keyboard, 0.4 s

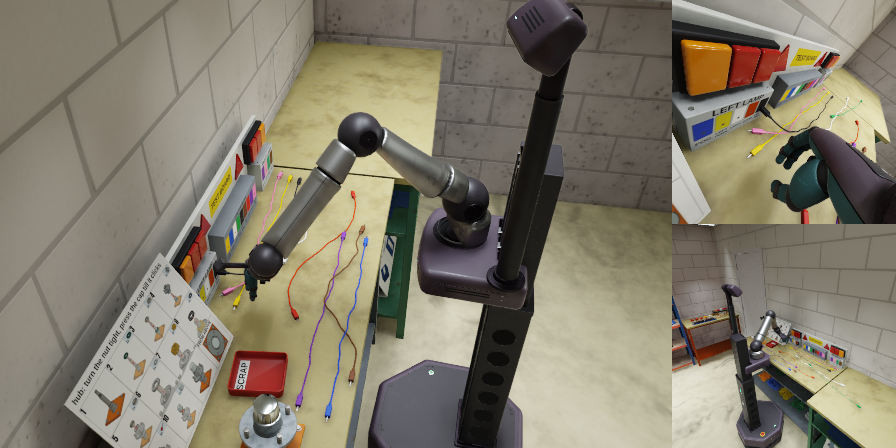R -217 1113 1125, -13 99 -2, -17 0 98, 22, tips 15 28 124, 24 65 125, 6 65 125, -10 40 66, -21 39 59. Base. Camera 2070, 0 62 78, 100 0 0

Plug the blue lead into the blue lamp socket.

> d61 f1 s86 q22
